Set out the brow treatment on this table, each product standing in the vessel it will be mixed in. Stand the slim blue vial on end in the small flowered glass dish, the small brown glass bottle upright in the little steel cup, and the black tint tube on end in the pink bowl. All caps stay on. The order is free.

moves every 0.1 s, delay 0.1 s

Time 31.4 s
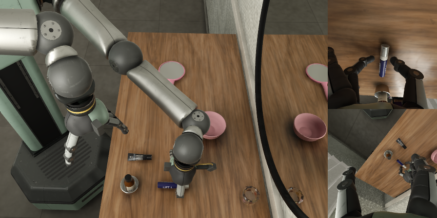C553 R460651339499600500571501570126t500425645i523574647m500574647r477574647e384565338 L515715339495600500501500400036t500528645i523397629m500474646r477397629e472643406

L497505502
Lt500501500
hold
Lt500502500
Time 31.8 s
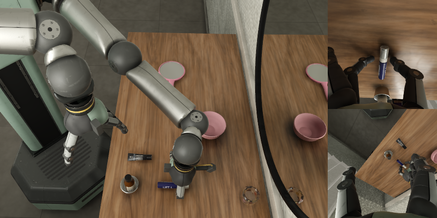C553 R459651339499600500571500570126t500425645i523574647m500574647r477574647e384565338 L515715338496600499501499400036t500527644i523397629m500474646r477397629e471644406

hold
L497504502t500500501m500501501
L497502502t500497501m500504501
L497500502t500496501
Lt500495500m500505500
Lt500494500m500506500
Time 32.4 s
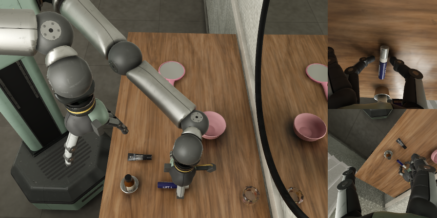C553 R460651339499600500571501570126t500425645i523574647m500574647r477574647e384565338 L515715338495600499501499400031t500526645i523397629m500476647r477397629e471644406

Lt500494500m500506500
Lm500505500
Lt500494500m500505500
Lt500494500m500505500
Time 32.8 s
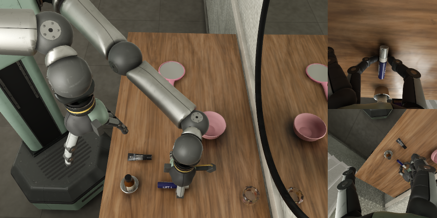C553 R460651339499600500571500570126t500425645i523574647m500574647r477574647e384565338 L515715338495600499501499400021t500521645i523397629m500482647r477397629e471644406

Lt500494500m500505500
Lt500494500m500505500
L497500503t500498499m500502499
R499500501 L497498503t500494498i500503502m500508497r500501501
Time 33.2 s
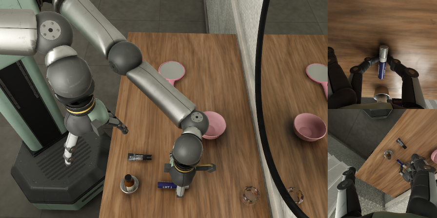C553 R460651339499600500571500570126t500425645i523574647m500574647r477574647e384565338 L515715338495600499501499400015t500518646i523397629m500485647r477397629e471644406

L498492502t500490496i500506505m500514494r500504504
L498486501t500488495i500506505m500517492r500507506
L497482501i500506505m500516493r500507506
L497482502i500506505m500517493r500507505
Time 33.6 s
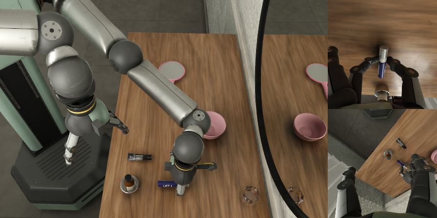C553 R460651339499600500571501570126t500425645i523574647m500574647r477574647e384565338 L515711338495600500501500400013t500517645i523403634m500486646r477403634e472641406

L498485501i500507505r500507505
L498490502i500507504r500506504
L497494501i500507504r500507504
Li500507504r500506504
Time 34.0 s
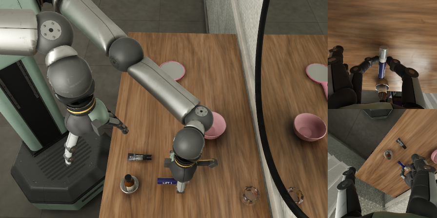C553 R460651339499600500571501570126t500425645i523574647m500574647r477574647e384565338 L515707338495600500501500400013t500517645i523412639m500486646r477411639e473639405

Li500507504r500506503
Li500507504r500505503
L499498502i500507503
L502494501500501497500r500504502
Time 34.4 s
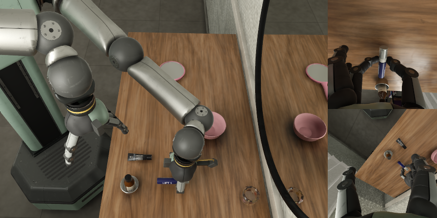C553 R460651339499600500571500570126t500425645i523574647m500574647r477574647e384565338 L515706338495600500501500400013t500517645i523419644m500486646r477417643e473638405

L506489500499502493500
L512483499497503486500e496516502
L520479499496504480500e496524506
L528478497495505474500
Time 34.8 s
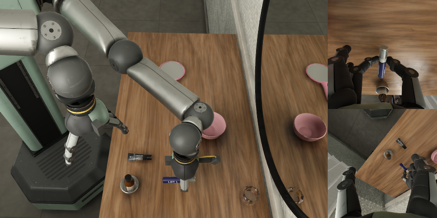C553 R460651339499600500571500570126t500425645i523574647m500574647r477574647e384565338 L521700338514599496496497400013t500517645i523422645m500486646r477420645e471644406

L534479496495506469500
L534485496495507469500
L532490496494507471500
L531492495494507472500
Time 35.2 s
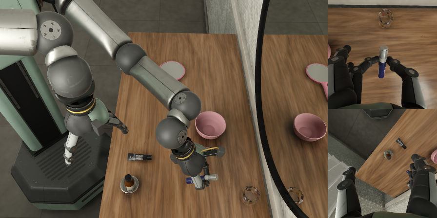C553 R460651339499600500571500570126t500425645i523574647m500574647r477574647e384565338 L537693335555582487484495401013t500517645i523422645m500486646r477420645e477654420

L529493496495506473500
L529492496495506474500
L530493496494506475500
L532494497494506475500
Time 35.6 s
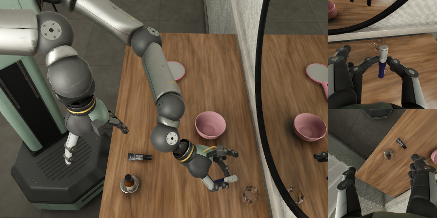C553 R460651339499600500571500570126t500425645i523574647m500574647r477574647e384565338 L549692333580555476473497404013t500517645i523422645m500486646r477420645e487647433

L532494497495505475500
L532495497495504476500e501478487
L528495496495504480500e496483481
L521494497496503486500e495490481
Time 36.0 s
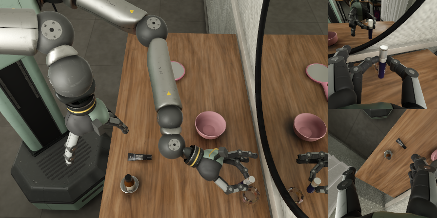C553 R460651339499600500571501570126t500425645i523574647m500574647r477574647e384565338 L562692331591526468466501406013t500517645i523422645m500486646r477420645e489638430

L512494498498502491500
hold
hold
hold
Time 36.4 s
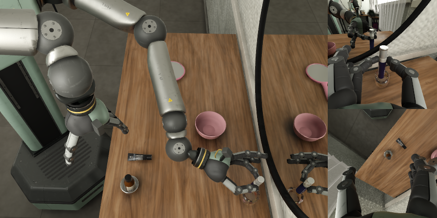C553 R460651339499600500571501570126t500425645i523574647m500574647r477574647e384565338 L565691331592518466465503407013t500517645i523422645m500486646r477420645e489637428

hold
L499499500
hold
L499500500
L499502500
L499507500e494502490
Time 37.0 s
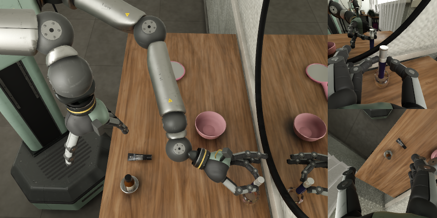C553 R460651339499600500571501570126t500425645i523574647m500574647r477574647e384565338 L565692331592519466465503407013t500517645i523422645m500486646r477420645e488637427

L499511500e493505488
L499513499e491509489
L498516500
L499512500499500500500
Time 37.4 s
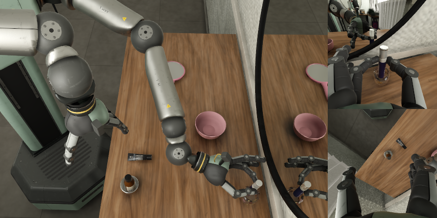C553 R460651339499600500571501570126t500425645i523574647m500574647r477574647e384565338 L566698331592519466465502406013t500517645i523422645m500486646r477420645e486640424

L498509500
L498505501
L499502501
hold
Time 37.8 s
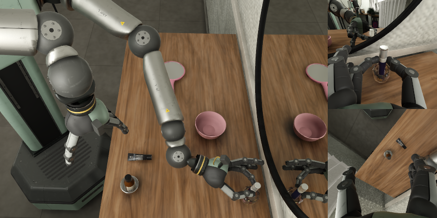C553 R460651339499600500571501570126t500425645i523574647m500574647r477574647e384565338 L566701331592518466465502406013t500517645i523422645m500486646r477420645e484642422

hold
hold
Lt500494498m500511496r500501500
L498499500t500499500m500502500r500501500
L498499501t500501500m500499500r500499500
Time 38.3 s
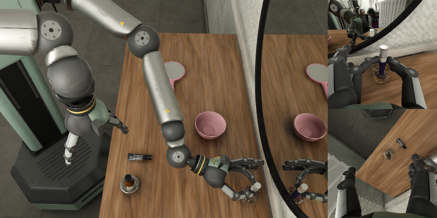C553 R460651339499600500571501570126t500425645i523574647m500574647r477574647e384565338 L566701330592518466465502406014t500517645i523422645m500486647r477421645e484642422

Lr500499500
Lt500501499m500499499
Lt500501500
Lt500504500i500497499m500496500r500497499
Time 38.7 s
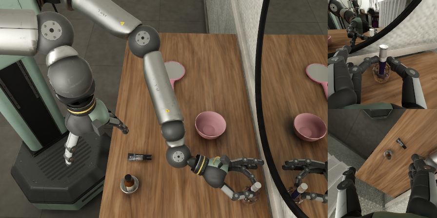C553 R460651339499600500571501570126t500425645i523574647m500574647r477574647e384565338 L566701331592519465465502406017t500519645i523422645m500484646r477420645e484642423

Lt500509500i500487493m500491500r500489493
Lt500507500i500483491m500493500r500488493
Lt500504500r500489493
Li500489492r500489492
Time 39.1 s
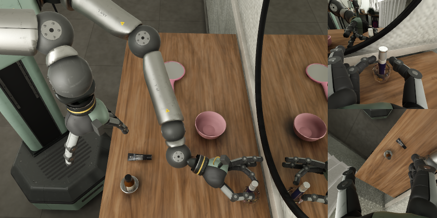C553 R460651339499600500571501570126t500425645i523574647m500574647r477574647e384565338 L566701331592519466465502406031t500526645i523407637m500477647r477408638e484642423

Li500492493r500491492
L499498500i500493494r500493494
L500497499r500493494
hold
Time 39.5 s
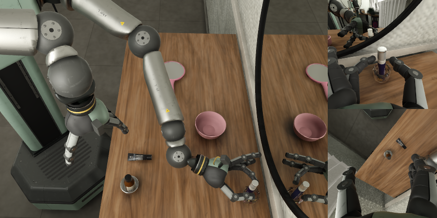C553 R460651339499600500571501570126t500425645i523574647m500574647r477574647e384565338 L566701330592518466465502406031t500526645i523399630m500476647r477401632e484642422

Li500499499r500496497
hold
hold
hold
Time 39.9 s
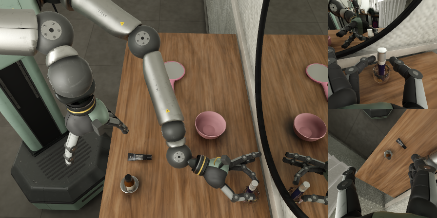C553 R460651339499600500571501570126t500425645i523574647m500574647r477574647e384565338 L566701330592519466465502406031t500526645i523398629m500476647r477397629e484642422

hold
hold
hold
hold
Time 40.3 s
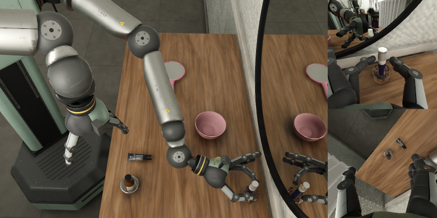C553 R460651339499600500571501570126t500425645i523574647m500574647r477574647e384565338 L566701330592519466465502406031t500526645i523398629m500476647r477397629e484642422

hold
L496498501t500503500m500496500
L494498502t500504500
L490496504m500496500
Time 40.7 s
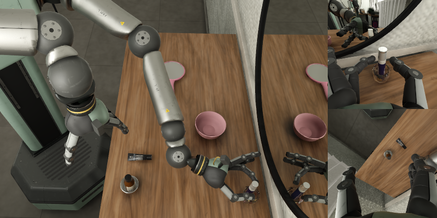C553 R460651339499600500571501570126t500425645i523574647m500574647r477574647e384565338 L565701331592519465465502407035t500527645i523398629m500474647r477397629e485641423

L486493506
L481488508
L479484508
L482480507
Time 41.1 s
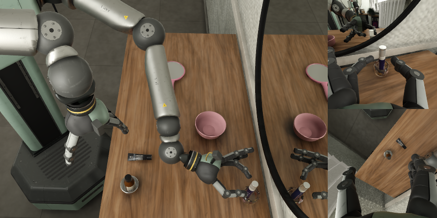C553 R460651339499600500571501570126t500425645i523574647m500574647r477574647e384565338 L558697333592519465464502407040t500529645i523398629m500472647r477397629e489636428

L485479506
L491483503
L495487501
L498492500
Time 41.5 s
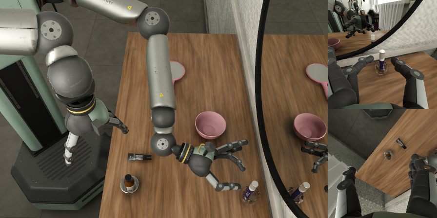C553 R460651339499600500571501570126t500425645i523574647m500574647r477574647e384565338 L554690335592518465465502407040t500530645i523398629m500472647r477397629e491633432

hold
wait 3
L499500500
hold
hold
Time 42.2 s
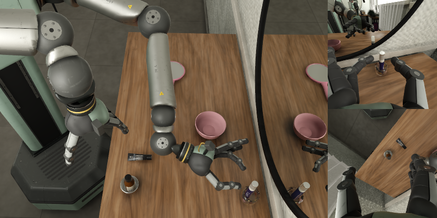C553 R460651339499600500571501570126t500425645i523574647m500574647r477574647e384565338 L554689335592518465465502406040t500530645i523398629m500472647r477397629e491632432

hold
R498498500 L498497501
R498494500e502497501 L498494501e499499499
R498489500e502492500 L499488500e498494498
R498484501e502486500 L499483500e498487497
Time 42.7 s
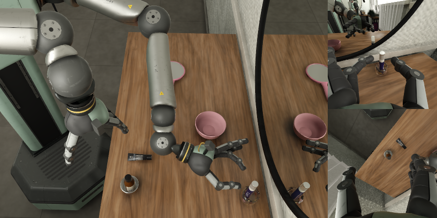C553 R460649339499600500571501570126t500425645i523574647m500574647r477574647e383563338 L554688335592518465465502407040t500530645i523398629m500472647r477397629e492630433

R498480501e503483501 L499479500e498482497
R498476500e502480502 L498475500e499480498
R498474500e502479503 L498473500e500479499
R498476500e502481502 L499475501e499481499
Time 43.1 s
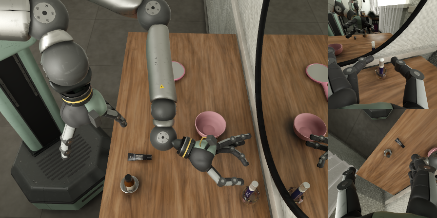C553 R460640339499600500571500570126t500425645i523574647m500574647r477574647e383553338 L554679335592518465465502407040t500530645i523398629m500472647r477397629e492621433

R499478500e503482501 L499477501e499482498
R499479500e503482501 L498479500e498482497
R498479500e502481501 L498478500e498481497
R497479500e502481501 L498478500e499481498
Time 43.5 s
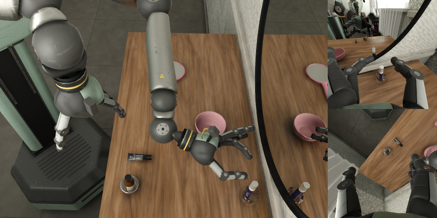C553 R460631339499600500571500570126t500425645i523574647m500574647r477574647e383544339 L554669335592518465465502407040t500530645i523398629m500472647r477397629e492612433

R498479500e502482501 L499478501e499482498
R498480501e503483500 L499480501e498483497
R498479501e503482500 L499479500e498482497
R498478500e502481501 L498477500e498481497
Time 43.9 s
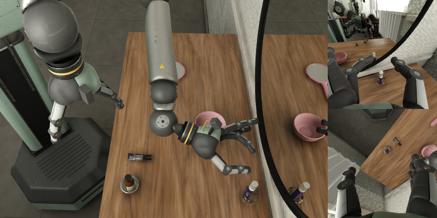C553 R460622339499600500571501570126t500425645i523574647m500574647r477574647e383536338 L554660335592518465465502406040t500530645i523398629m500472647r477397629e492603433

R498479500e502481501 L498478500e498481497
R498478500e503481501 L498477500e499481497
R498478500e503481501 L498477500e499481497
R498479500e503481501 L499478500e498481497
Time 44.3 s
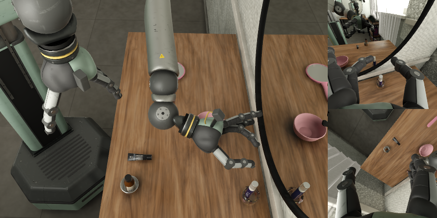C553 R460613339499600500571500570126t500425645i523574647m500574647r477574647e383526339 L554651335592518465465502407040t500530645i523398629m500472647r477397629e492594433

R498480500e503481501 L499479501e498482497
R498478500e503481501 L498478501e499481497
R498478501e502481501 L498477500e499481497
R498479501e502482501 L498478500e498482497
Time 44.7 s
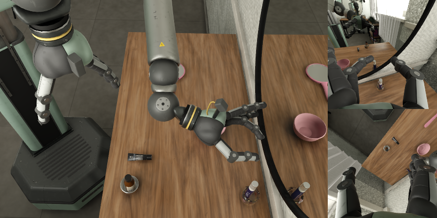C553 R460604339499600500571501570126t500425645i523574647m500574647r477574647e383517339 L554642335592518465465502407040t500530645i523398629m500472647r477397629e492584433

R498481500e503483500 L498480500e498483497
R498485500e503485498 L498485500e497485495
R498491500e503490499 L499490500e497491495
R498496500
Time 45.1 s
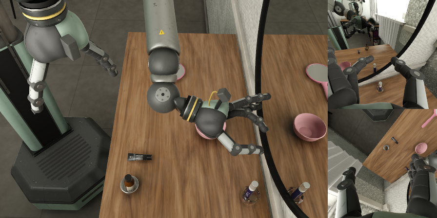C553 R460596339499600500571500570126t500425645i523574647m500574647r477574647e384510338 L554635335592519465465502407040t500530645i523398629m500472647r477397629e491578432

hold
hold
hold
hold
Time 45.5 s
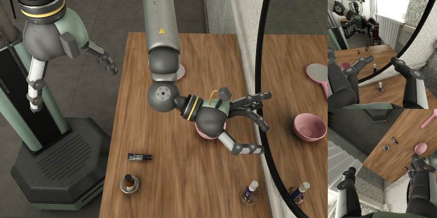C553 R460596339499600500571501570126t500425645i523574647m500574647r477574647e384510338 L554635335592519465465502407040t500530645i523398629m500472647r477397629e492577433

L493501502500499501500t500498500m500502500
L487506504501498502500t500497499i500500501m500504499r500501501
L478513508501497503500t500493499i500503503m500510498r500504504e498505497
L469520511501497504500t500499500i500499500m500501500r500501500
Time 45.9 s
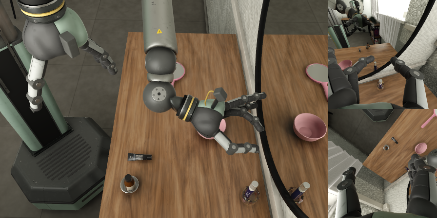C553 R460596339499600500571501570126t500425645i523574647m500574647r477574647e383510338 L551637336592521467466502406036t500528645i523398629m500474646r477398629e491579433

L462526513501496505500m500498501r500499499
L457532516501494506500i500499499
L455535516501494506500
L455536516502495506500i500499499
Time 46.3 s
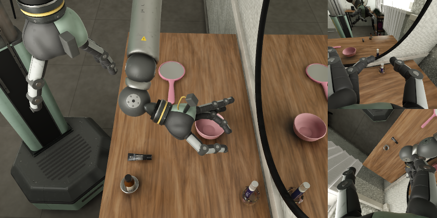C553 R460596339499600500571501570126t500425645i523574647m500574647r477574647e383510338 L532652343592530475474500404035t500527645i523399631m500474647r477397629e489588434

L456536516502495506500i500497498
L455537516501494506500
L456535516501494506500i500498498
L456536515501495506500i500499499
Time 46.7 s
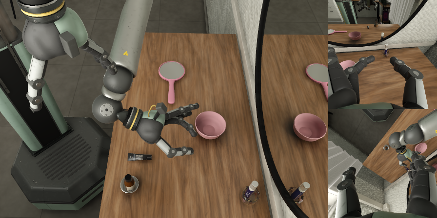C553 R460596339499600500571501570126t500425645i523574647m500574647r477574647e384510338 L513668349591539483481500402035t500527645i523397629m500474647r477397629e484602435

L457536516501495506500
L457535516501494506500
L458535516502494506500
L460534514502495505500
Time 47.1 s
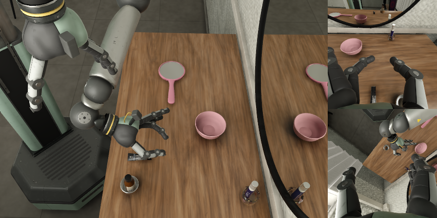C553 R460596339499600500571501570126t500425645i523574647m500574647r477574647e384510338 L495684356588547491490500401035t500527645i523397629m500474647r477397629e475614434

L462533514501496505500
L465532513501497504500
L469529511500497503500
L476523509500498503500
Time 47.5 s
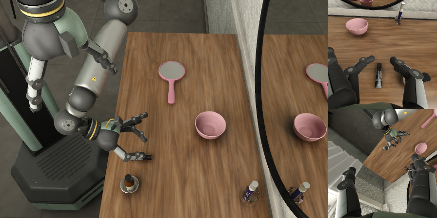C553 R460596339499600500571501570126t500425645i523574647m500574647r477574647e384510338 L480698361585553496495501400035t500527645i523397629m500474647r477397629e466623433

L483515507
L489509504501499501500
L495504502
hold
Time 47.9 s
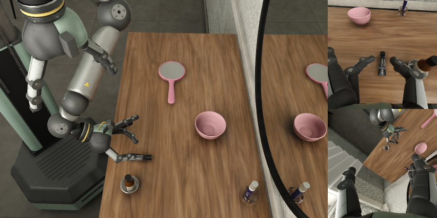C553 R460596339499600500571500570126t500425645i523574647m500574647r477574647e384510338 L475703363584554498497502400035t500527645i523397629m500474647r477397629e462625432

hold
hold
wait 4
L501501501
L502504501
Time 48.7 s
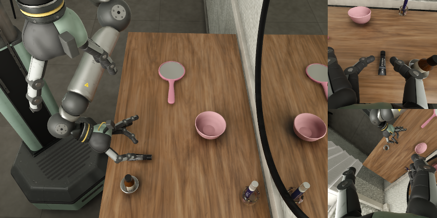C553 R460596339499600500571500570126t500425645i523574647m500574647r477574647e384510338 L475704363584554498496502400035t500527645i523397629m500474647r477397629e463625432

L504508500
L505513499499501500500
L506516499
L507517500
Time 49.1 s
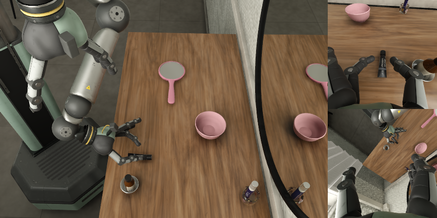C553 R460596339499600500571500570126t500425645i523574647m500574647r477574647e384510338 L478709363584554497496501400035t500527645i523397629m500474647r477397629e461626431

L507517500500501500500
L505515500
L503510500
L502507501e494504501
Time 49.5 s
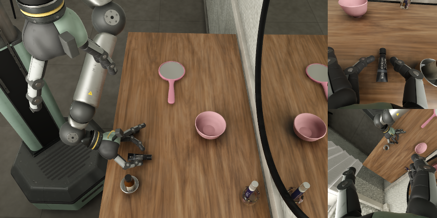C553 R460596339499600500571500570126t500425645i523574647m500574647r477574647e384510338 L480716363584554496495501400035t500527645i523397629m500474647r477397629e458627429

L501505501e495503501
L500504501r500502502
hold
Lr500503503
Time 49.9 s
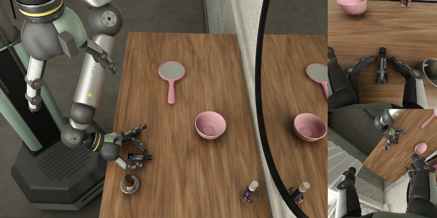C553 R459596339499600500571500570126t500425645i523574647m500574647r477574647e384510338 L481717362584554497495502400035t500527645i523397629m500474647r477395627e457627429

Lt500501500
Lr500504504
L499503502t500499500m500502500r500504503
L499504502t500496500m500505500r500503502
Lm500505500
Lt500496500m500505500
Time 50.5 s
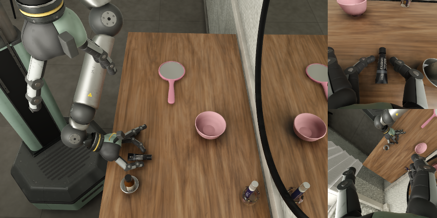C553 R459596339499600500571500570126t500425645i523574647m500574647r477574647e384510338 L481717362584554497495503400031t500526645i523397629m500477647r477396627e457627428

Lt500495500m500505500
L500505503t500495500m500505500
Lt500495500m500505500
L500505503t500494500m500505500
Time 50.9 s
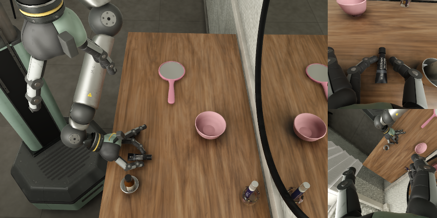C553 R459596339499600500571500570126t500425645i523574647m500574647r477574647e384510338 L481717362584554497495502400025t500525645i523397629m500482647r477396627e457627428

Lm500505500
L500503503t500493499m500506500
L500501503t500493499m500506500
L500496502t500493499m500506500
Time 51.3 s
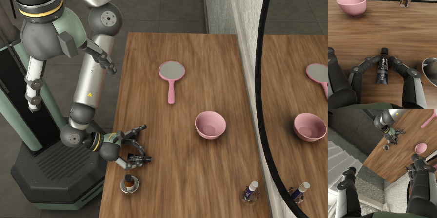C553 R459596339499600500571500570126t500425645i523574647m500574647r477574647e384510338 L481717362584554497495502400018t500523646i523397629m500487647r477396628e457627429

L500489502t500496498i500501501m500506497
L500482501498500500500t500493497i500505504m500513493r500502502
L499480501t500491496i500506505m500516491r500503503
L499483500t500494498i500506505m500510496r500505504
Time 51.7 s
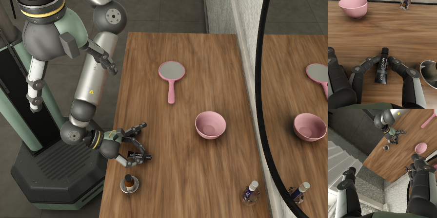C553 R460596339499600500571501570126t500425645i523574647m500574647r477574647e384510338 L481712363584555497495501400014t500521645i523400631m500489646r477402633e462625431

L499488501t500495498i500506505m500507497r500505504
L499493500i500506505
Li500507505
hold
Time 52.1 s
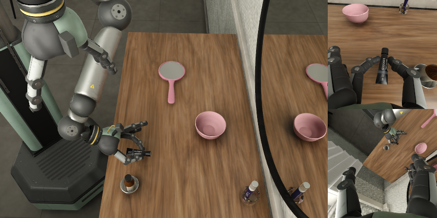C553 R460596339499600500571500570126t500425645i523574647m500574647r477574647e384510338 L481707363584555496495501400014t500521645i523406637m500489646r477407637e463624432

hold
Li500503502
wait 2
L498500501
hold
